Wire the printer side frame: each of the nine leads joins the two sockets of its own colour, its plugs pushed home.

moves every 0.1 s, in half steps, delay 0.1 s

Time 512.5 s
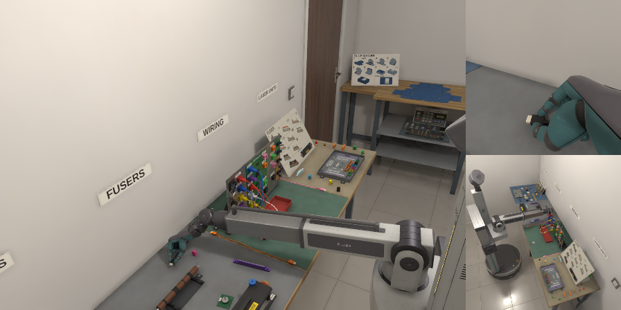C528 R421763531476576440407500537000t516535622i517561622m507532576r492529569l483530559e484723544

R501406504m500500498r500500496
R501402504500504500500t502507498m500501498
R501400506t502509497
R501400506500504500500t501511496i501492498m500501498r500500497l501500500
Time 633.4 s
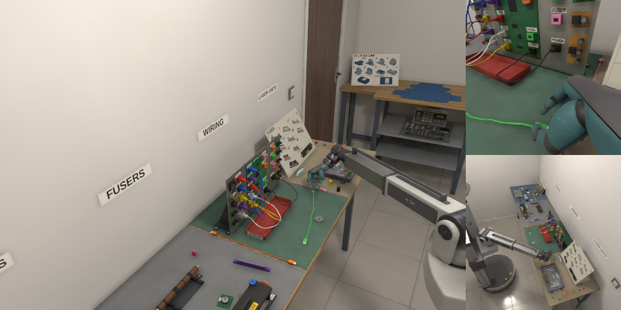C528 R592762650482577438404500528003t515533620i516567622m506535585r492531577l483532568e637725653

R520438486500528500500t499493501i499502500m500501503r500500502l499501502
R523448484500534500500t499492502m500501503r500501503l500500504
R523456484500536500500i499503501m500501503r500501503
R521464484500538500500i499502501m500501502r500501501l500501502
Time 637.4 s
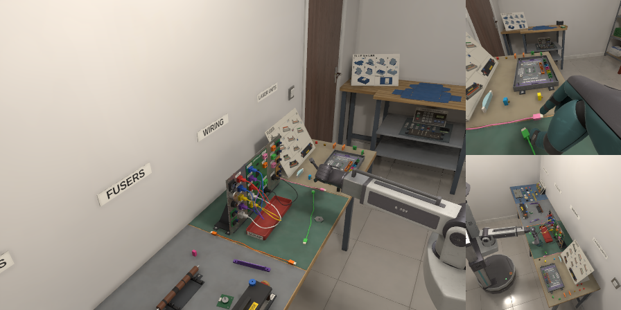C528 R594742634468576556587500549011t515526622i515569623m506536586r492532578l482532570e608707573

R489518496500538498500
R489522498500538498500
R488526500498538500500
R488530502498538500500
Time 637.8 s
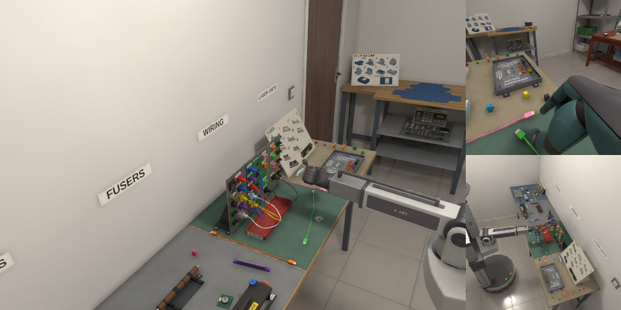C528 R592747633488576563598500519011t515526622i515569623m506536586r492532578l482532570e591711579

R489534504500538500500
R489532504500532500500
R491524504498524500500
R496514503498514500500
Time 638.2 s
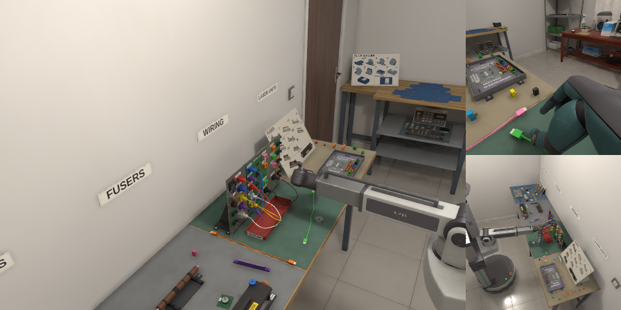C528 R590753634503576564600501495011t515526622i515569623m506536586r492532578l482532570e581716585

R498506502
hold
hold
R498510513500502500500
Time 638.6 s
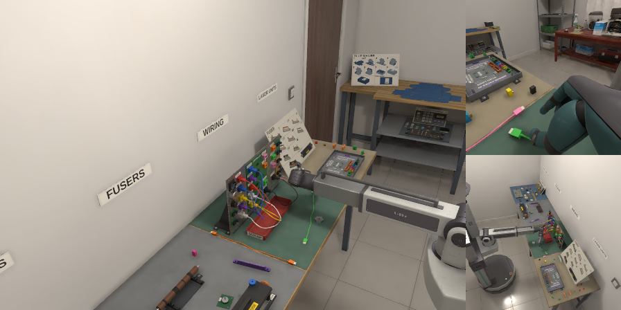C528 R590754634504577564600501492011t515526622i515569623m506536586r492532578l482532570e580717586

R499524527500504500500
R497534541500506500500
R497540549500508500500
R496544545500508500500
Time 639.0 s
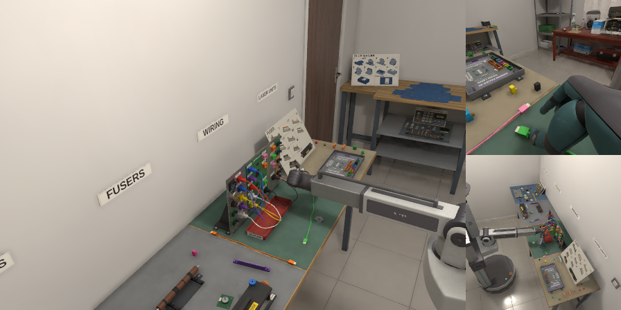C528 R590760642508577564599501488011t515526622i515569623m506536586r492532578l482532570e578723595

R496544535
R498542521500502500500
R499538508
R498526502
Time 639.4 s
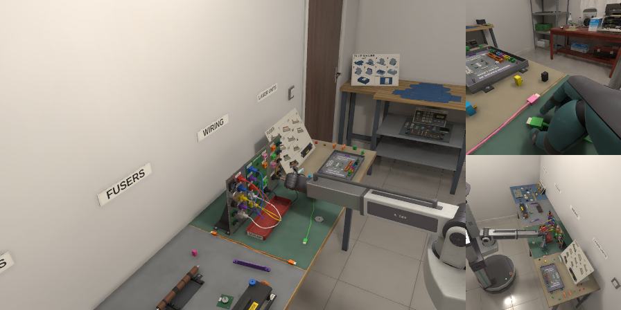C528 R590770647509577564599500485011t515526622i515569623m506536586r492532578l482532570e576731601

R500516500
hold
hold
hold
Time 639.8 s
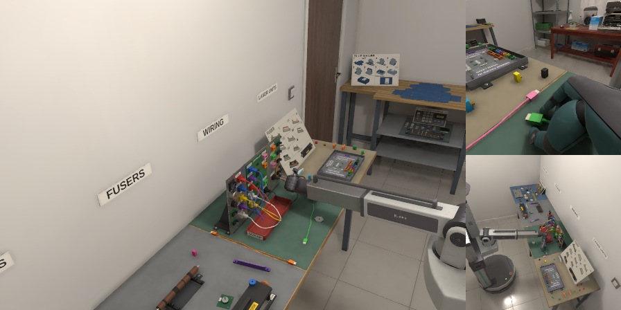C528 R590771647509576564599501486011t517526622i515568623m506536586r492532578l482532570e577732600

R501508504t497500500
R503508506t497501500i500497500
Rt498505500i501494499
hold
R501508506
Ri499501500
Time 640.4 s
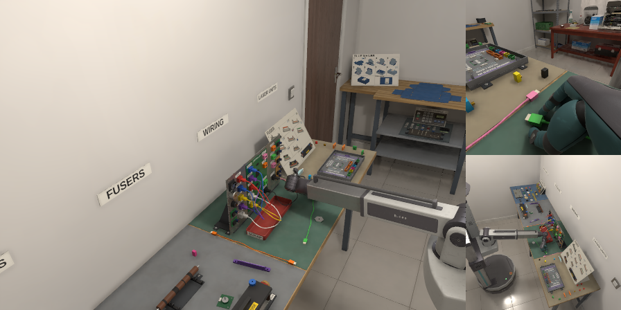C528 R590771647508576564599501486008t517527622i516563622m506536586r492532578l482532570e577731600

Rt498506500i499502501
Rt498505500
Rt498505499i500501500
Rt497506500i500499500
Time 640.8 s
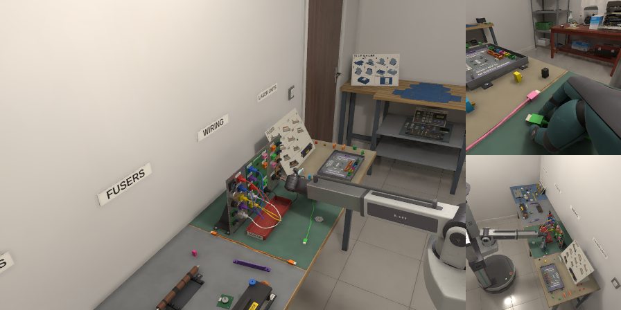C528 R590771647508576564599501486003t518531622i516563622m506536586r492532578l482532570e577731601

hold
Ri500501500
Rt497507499i500498500
Rt497508499i501496499
hold
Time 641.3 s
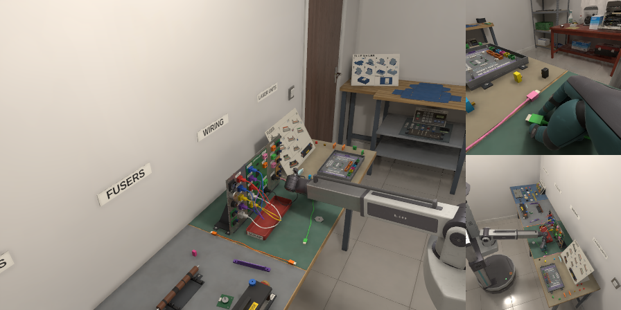C528 R590771647508576564599501486002t518532623i516563622m506536586r492532578l482532570e577731600

Rt497505498i500501500
Rt498511496i501495499m500499499r500499498l500500499
Rt499517493i502488497m500498496r500499496l501499497
Rt499520492i502484496l501499496
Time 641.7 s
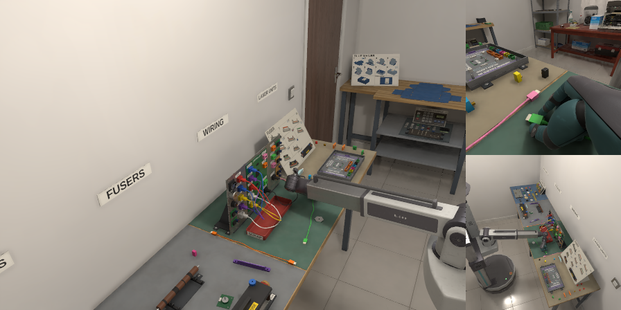C528 R590771647508576564599501486000t519534623i516561622m506536586r492531577l482532569e577731600

Rm500498496r500499496l502499496
Rm500498496r500499496l502500496
Rm500499496r500499496l501500496
R498496502m500499496r500499496l501499496
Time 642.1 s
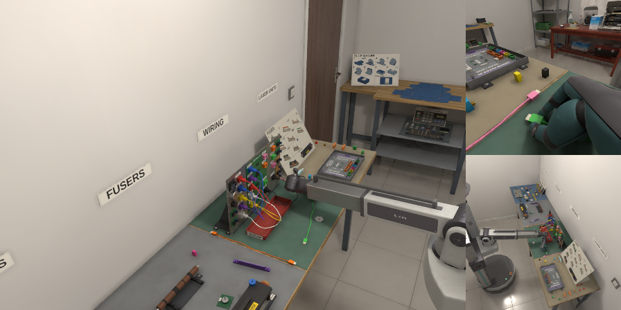C528 R590771647508576564599501486000t519534623i516560622m506533580r492530573l484531564e577732601

R496482501m500499496r500499496l500499496
R491464497t499516494i502489497m500499496r500499496
R489454496t499511496i501494499m500499496r500499496l500500498
R489452496t500509497i501495499m500500496r500499496
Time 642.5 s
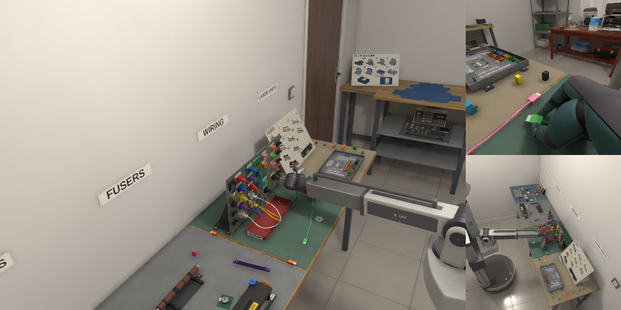C528 R589766647509577564599501485000t517535623i516560622m507532576r492529568l483530559e576726600

R491456496r500500497l500501499
R491466497l500501500
R494480499
hold
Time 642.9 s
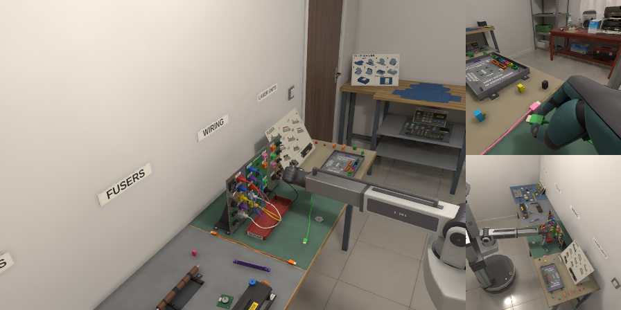C528 R587757646509577564599501485000t516535623i516561622m507532572r492529566l483531558e574720600

R500498500
hold
hold
Rt502509497r499501498l501500501
hold
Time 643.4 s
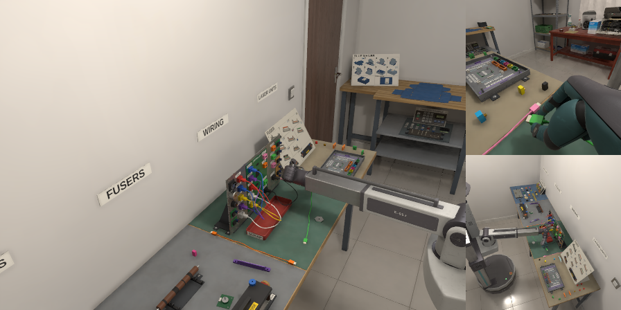C528 R587757646509577564599501485000t516535623i516561622m507532572r492529566l483531558e574719600

hold
R500500500
hold
hold
R491490496500492500500t501510497
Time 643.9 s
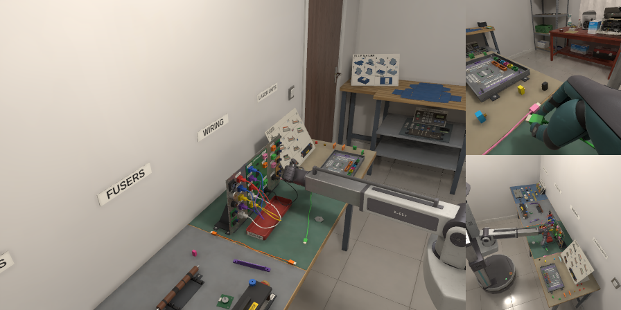C528 R587757646509577564599501485000t518535623i516561622m507532572r492529565l483531558e574719600

R480478489502480500500i500493498r500500498
R471468485502472500500m500500499l501500500
R467464484504468499500i501492498
R465466484504464499500
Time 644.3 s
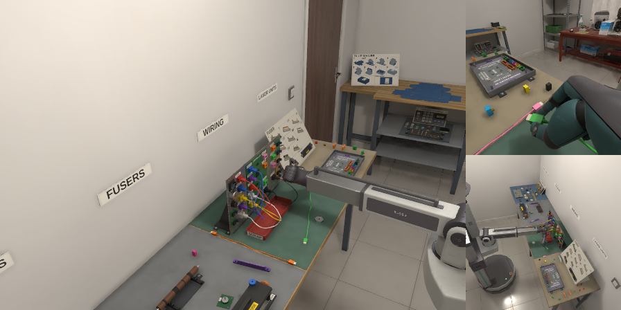C528 R583752644501576565600501498000t518536622i516562622m507532572r492529565l483531558e575716594

R463470484502464500500
R461472485502464502500i501490498m500500499r500500498
R459478485502464502500i501491498
R459484485504464501500t501510496i501489497m500500499
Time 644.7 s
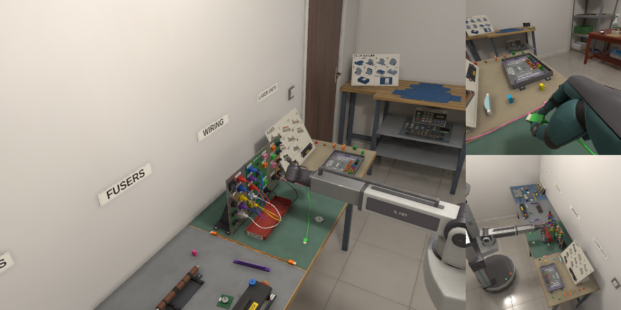C528 R575745641484575564597500524000t518536622i516562622m507532571r492529565l483531557e577711585

R457488487504464501500t502513495i502487497
R455492488502464502500t502515494i502485496
R453494488500464502500t502517493i503483495
R453496488503464504500t501519492i503482494m500500499
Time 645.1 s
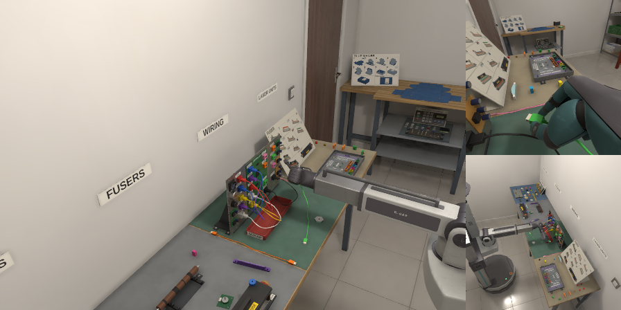C528 R563742637464573558585500552000t519536622i516561622m507532571r492529565l483531557e580709577

R453498488503464504500i503481494
R453500488502462502500
R453498488502464502500
R450500491500466502500
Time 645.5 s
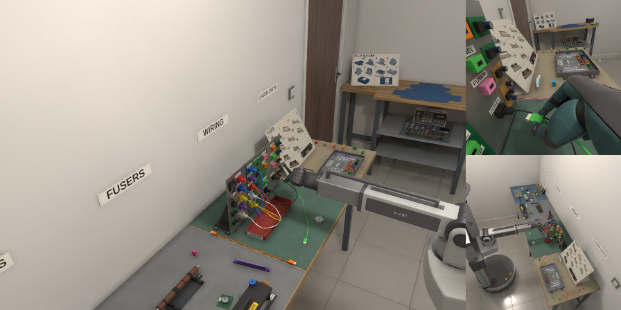C528 R554742634451572549570500571000t519536622i516561622m507532570r492529565l483531557e582709575

R444502496500470502500
R445506502500482502500
R452508507500492502500
R463508509t500516494i503484495l501500500
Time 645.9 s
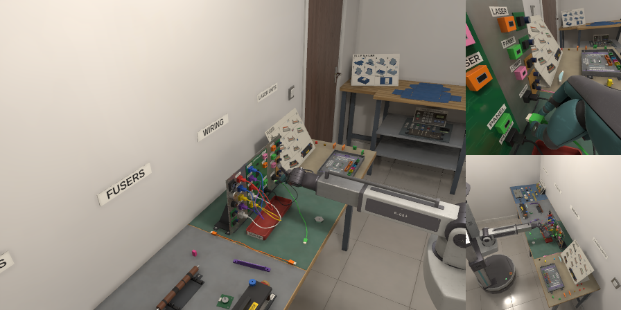C528 R542742633441571538555500584000t519536622i516561622m507532570r492529565l483531557e580710575

R475506507500498500500t499510497i501490498
R487504504t499508497i501492498
hold
hold
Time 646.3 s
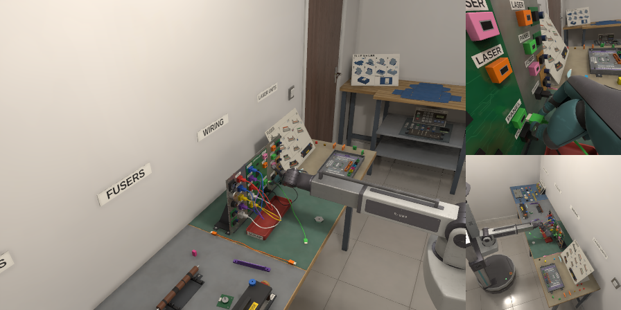C528 R536743634440571537553500585000t518535623i516561622m507532570r492529564l483531557e575711577

Rl500500501
hold
R498502502502498502500
R496504503507494505500
R496506503507492505500
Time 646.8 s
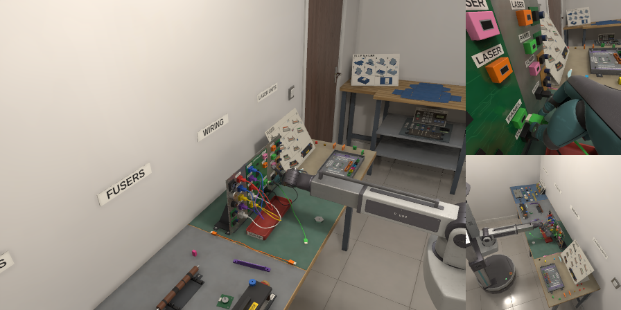C528 R536744634439570538552499585000t518535623i516561622m507532570r492529564l483531557e576712577

R497506505507492505500
R495504505507494503500
R494502503
R494500503
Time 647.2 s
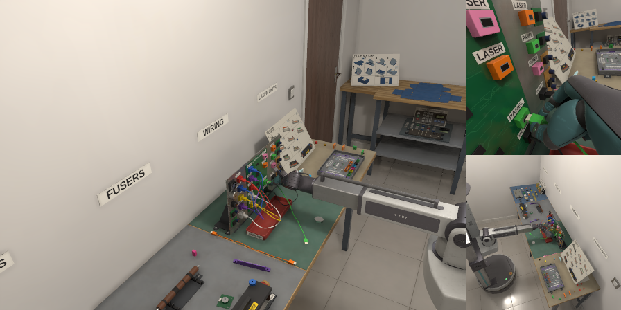C528 R535744635435566538548496588000t518535623i516561622m507532570r492529564l483531557e577715577

R494500503
R496498503499500496500
R496498503501498494500
R496500503500494500500
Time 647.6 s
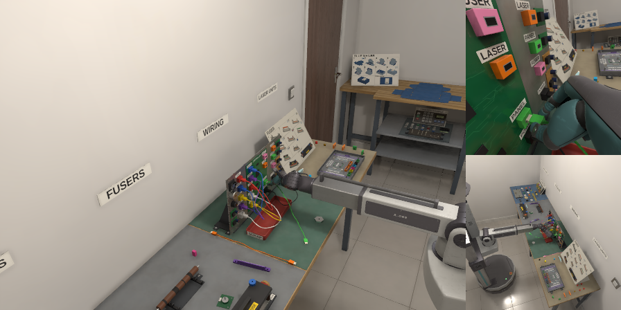C528 R534744635436567538548496588000t518535622i516561622m507532570r492529564l483531557e576714578

R499502504497494509500
R500506502497498515500t501510497l501500500
R498506500499506514500
R496504499499510508500
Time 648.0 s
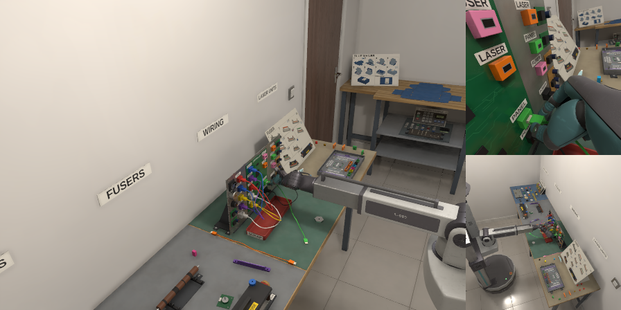C528 R534744636432564535545499589000t517535622i516561622m507532570r492529564l483531557e579715578

R496500499500510500500t501511497i501491498
R496498501502502489500t502513496i502489497
R496498503503494483500t502515494i502486496
R496500503501496492500t502517493i502484495
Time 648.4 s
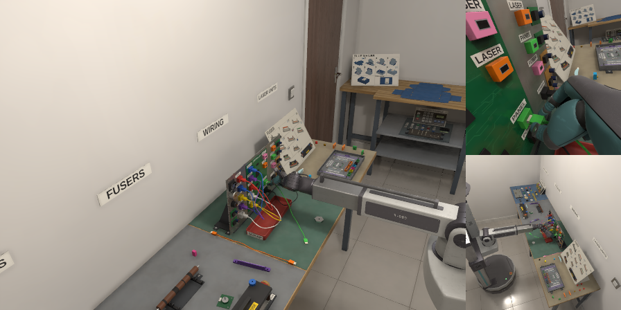C528 R534744635433564539550499587000t518535623i516561622m507532570r492529564l483531557e576715577

R498502502501498504500t502518492i503482494
Rt502520492i503480494
R498502502500500502500
Rt501513495i502486496
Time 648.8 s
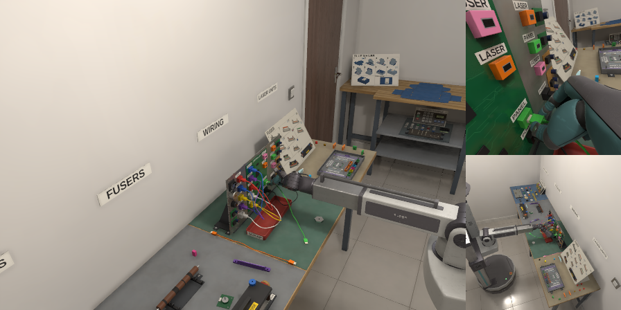C528 R534744635433564538548497588000t518536622i516561622m507532570r492529564l483531557e577715577

Rt501516494i502485496
Rt502521491i503481493
R498504500503502506500t503523490i504478492
R498504500508506511500
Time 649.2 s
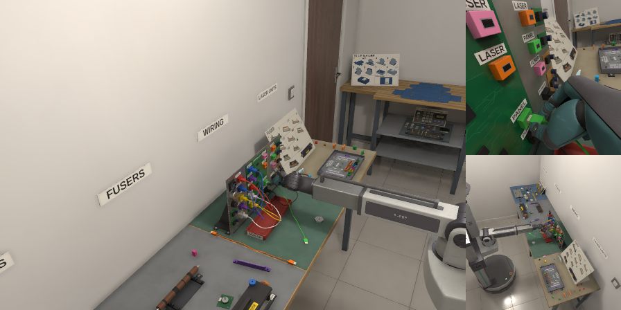C528 R534744635433564538548498588000t518535622i516561622m507532570r492529564l483531557e577715577

R498504500510504512500t502523490
R498504500511502514500i503478492
R498504500511500514500
R498504500509500515500
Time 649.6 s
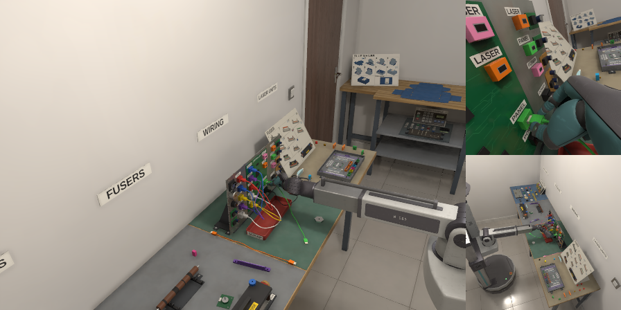C528 R534745635428554545551496586000t518535622i518560622m507532570r492529564l483531557e579721575

R498502502508500513500
R498502502508500513500
R496504501510504510500
R494504499512508508500
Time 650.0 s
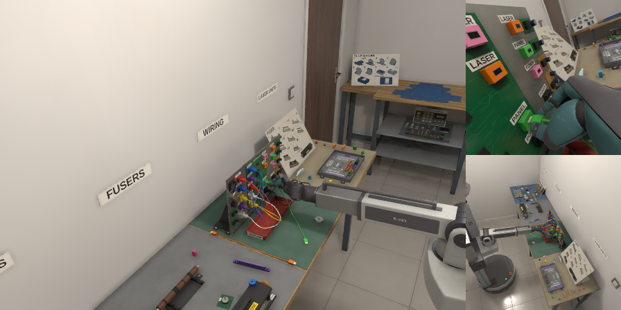C528 R534745635424544548551495586000t518535622i518560622m507532570r492529564l483531557e580726573

R494502503505498505500t503522490i502477492
R495500507496490503500
R495496505487500498500
R492496501483512497500t503523490i498476490
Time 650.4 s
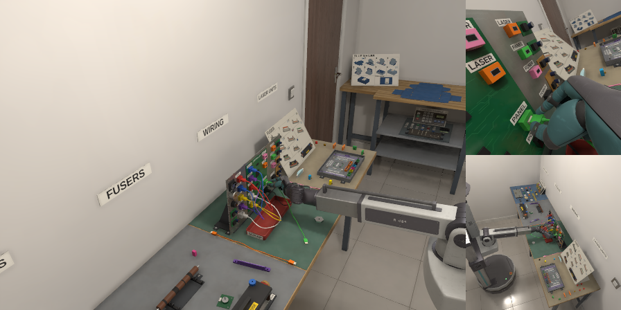C528 R534745635422540548551495586000t519535622i522560622m507532570r492529564l483531557e581727574

R490498502489504496500t500527488i497478491
R493500505500492498500
R497504507511486502500
R497508507515488505500
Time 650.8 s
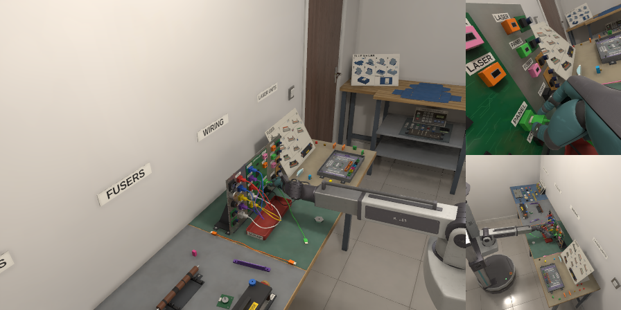C528 R533745635424545547552500585000t515536622i517561622m507532570r492529564l483531557e579723574

R494506503505504505500
R492500499492516501500
R492500501493508497500
R494500503499496496500
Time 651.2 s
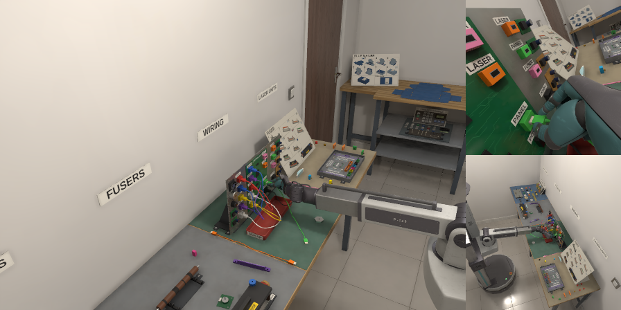C528 R533745635423541549553499585000t514537622i516562622m507532570r492529564l483531557e579726574

R497502505502494498500
hold
hold
R494502503497506509500t505525488i505473490
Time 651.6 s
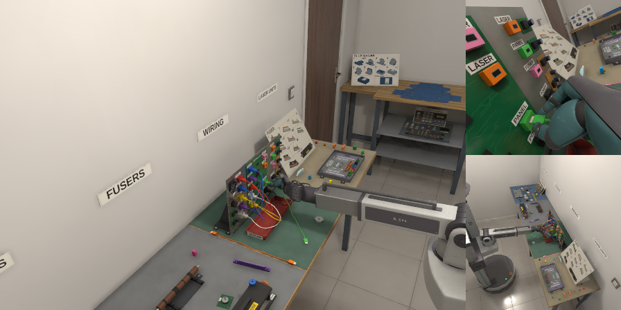C528 R533745635423542547551498586000t514537622i516562622m507532570r492529564l483531557e580725574

R492502501493510518500t505526488i505472490
R493502505492500512500
R493502507492490503500
R493500505486500499500t506527487
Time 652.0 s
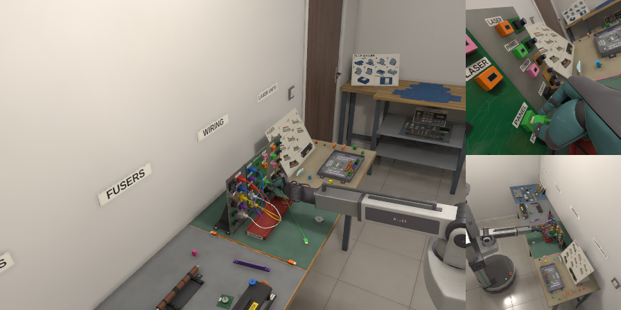C528 R533745636420538547552506585000t513537622i516561622m507532570r492529564l483531557e581725575

R490498502481512497500
R490500502489506496500
R493502505500492498500
R495504507511486502500
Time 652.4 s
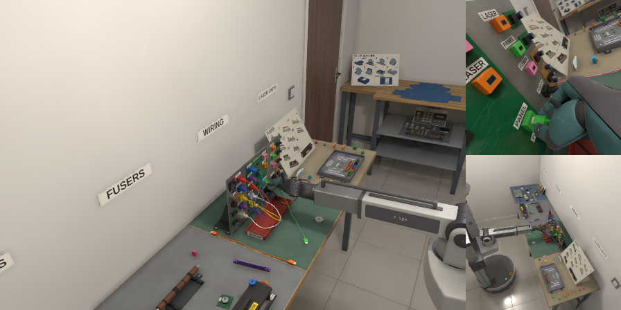C528 R533744636422543545555512583000t512537622i516561622m507532570r492529564l483531557e579721576

R495506505515488505500
R492504501505502505500
R490502500492516501500
R490502502491508497500
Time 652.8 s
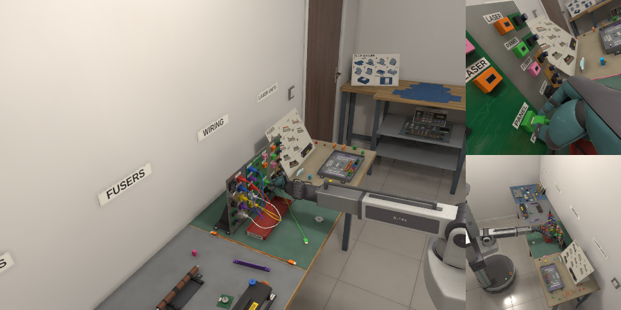C528 R533745636420539545553510585000t512537622i516561622m507532570r492529564l483531557e579723575

R492502503499496496500t508528487
hold
hold
R491504504503502506500
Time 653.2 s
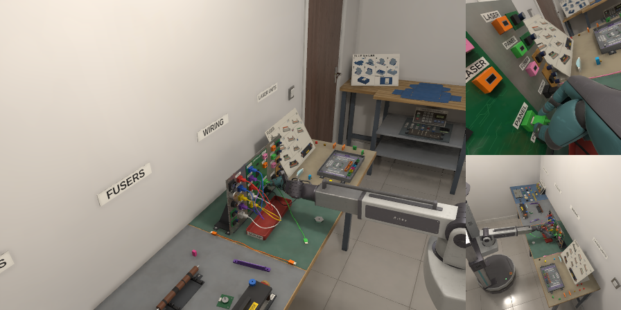C528 R533745636421541545553510584000t513537622i516561622m507532570r492529564l483531557e580723575

R491504504504504509500
R491504506499496506500
R491502508494488503500
R489500506487498498500
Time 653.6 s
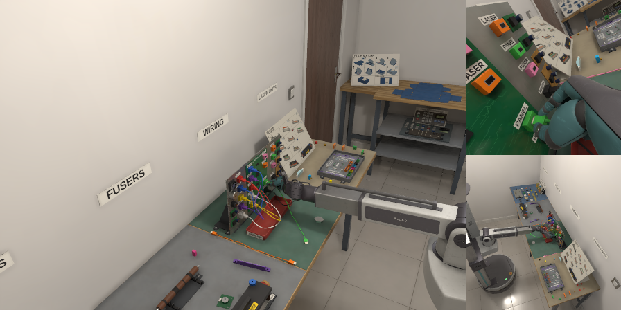C528 R532745636418537545552512585000t513537622i516561622m507532570r492529564l483531557e581724576

R488498502483512495500
R490500502489506496500
R493502505498492500500
R493506507509486504500
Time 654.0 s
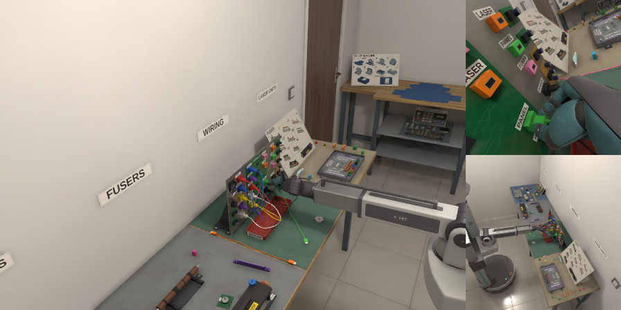C528 R532744636420542543554518582000t513537622i516561622m507532570r492529564l483531557e580721577

R493508505514488508500t509529486i505474490
R492504501503502506500
R490502500492516501500
R490502502493508497500
